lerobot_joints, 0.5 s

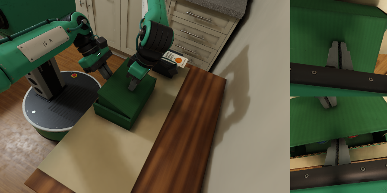R joints 102 38 -97 132 61 -88 96, 517 -115 115, 59 -1 -80, -1 -100 0, 3. L joints 106 1 -103 66 -56 83 60, 605 -111 128, -21 -15 -97, -1 -99 16, 4. Torso joints 453. Base. Camera 759 -458 578, -17 58 -80, 89 43 13
{"right_j1.pos": 102.3, "right_j2.pos": 38.2, "right_j3.pos": -96.8, "right_j4.pos": 132.3, "right_j5.pos": 61.1, "right_j6.pos": -87.6, "right_j7.pos": 96.3, "right_grip.pos": 3, "left_j1.pos": 105.6, "left_j2.pos": 1.4, "left_j3.pos": -102.7, "left_j4.pos": 66.5, "left_j5.pos": -56.2, "left_j6.pos": 83.1, "left_j7.pos": 59.7, "left_grip.pos": 4, "t1.pos": 452.7, "forward.pos": 0.0, "left.pos": 0.0, "turn_left.pos": 0.0}

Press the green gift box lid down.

{"right_j1.pos": 102.5, "right_j2.pos": 38.3, "right_j3.pos": -96.3, "right_j4.pos": 135.3, "right_j5.pos": 61.0, "right_j6.pos": -89.3, "right_j7.pos": 98.5, "right_grip.pos": 6, "left_j1.pos": 106.5, "left_j2.pos": 1.7, "left_j3.pos": -105.2, "left_j4.pos": 72.0, "left_j5.pos": -60.3, "left_j6.pos": 78.6, "left_j7.pos": 64.5, "left_grip.pos": 6, "t1.pos": 452.7, "forward.pos": -0.1, "left.pos": 0.1, "turn_left.pos": 0.0}
